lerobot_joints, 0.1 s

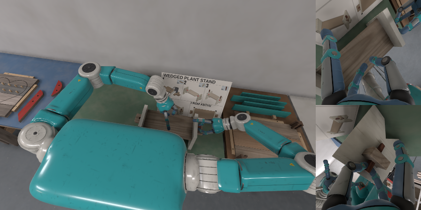R joints 19 97 -45 115 -28 53 -10, 312 -323 148, 0 83 -56, -100 2 3, 5, tips 0 -10 122, 75 0 122, 0 9 122, -76 0 122. L joints 94 14 -71 95 -91 68 14, 329 -151 218, -2 -40 -92, 7 -92 40, 10, tips 0 12 123, 92 0 113, 0 -12 123, -96 0 109. Torso joints 481. Base. Camera -84 -133 878, 57 7 -82, 16 -99 2
{"right_j1.pos": 19.1, "right_j2.pos": 97.1, "right_j3.pos": -45.2, "right_j4.pos": 115.0, "right_j5.pos": -28.1, "right_j6.pos": 52.7, "right_j7.pos": -9.9, "right_grip.pos": 4, "right_thumb_x.pos": 0.0, "right_thumb_y.pos": -9.8, "right_thumb_z.pos": 121.9, "right_index_x.pos": 75.5, "right_index_y.pos": 0.0, "right_index_z.pos": 122.0, "right_middle_x.pos": 0.0, "right_middle_y.pos": 8.8, "right_middle_z.pos": 122.5, "right_ring_x.pos": -75.7, "right_ring_y.pos": 0.0, "right_ring_z.pos": 122.1, "left_j1.pos": 93.6, "left_j2.pos": 13.7, "left_j3.pos": -71.5, "left_j4.pos": 95.1, "left_j5.pos": -91.0, "left_j6.pos": 67.6, "left_j7.pos": 13.6, "left_grip.pos": 8, "left_thumb_x.pos": 0.0, "left_thumb_y.pos": 12.0, "left_thumb_z.pos": 122.9, "left_index_x.pos": 91.6, "left_index_y.pos": 0.0, "left_index_z.pos": 112.5, "left_middle_x.pos": 0.0, "left_middle_y.pos": -11.9, "left_middle_z.pos": 122.6, "left_ring_x.pos": -95.6, "left_ring_y.pos": 0.0, "left_ring_z.pos": 109.2, "t1.pos": 480.7, "forward.pos": 0.0, "left.pos": 0.0, "turn_left.pos": 0.0}

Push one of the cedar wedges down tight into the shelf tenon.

{"right_j1.pos": 19.0, "right_j2.pos": 97.2, "right_j3.pos": -45.2, "right_j4.pos": 115.0, "right_j5.pos": -27.9, "right_j6.pos": 52.8, "right_j7.pos": -10.0, "right_grip.pos": 0, "right_thumb_x.pos": 0.0, "right_thumb_y.pos": 12.7, "right_thumb_z.pos": 105.2, "right_index_x.pos": 75.7, "right_index_y.pos": 0.0, "right_index_z.pos": 121.9, "right_middle_x.pos": 0.0, "right_middle_y.pos": -22.8, "right_middle_z.pos": 95.1, "right_ring_x.pos": -75.4, "right_ring_y.pos": 0.0, "right_ring_z.pos": 122.2, "left_j1.pos": 94.7, "left_j2.pos": 6.8, "left_j3.pos": -73.9, "left_j4.pos": 88.9, "left_j5.pos": -93.1, "left_j6.pos": 66.8, "left_j7.pos": 10.6, "left_grip.pos": 10, "left_thumb_x.pos": 0.0, "left_thumb_y.pos": 12.5, "left_thumb_z.pos": 123.2, "left_index_x.pos": 95.1, "left_index_y.pos": 0.0, "left_index_z.pos": 109.1, "left_middle_x.pos": 0.0, "left_middle_y.pos": -13.4, "left_middle_z.pos": 123.3, "left_ring_x.pos": -96.7, "left_ring_y.pos": 0.0, "left_ring_z.pos": 108.6, "t1.pos": 480.8, "forward.pos": 0.0, "left.pos": 0.0, "turn_left.pos": 0.0}
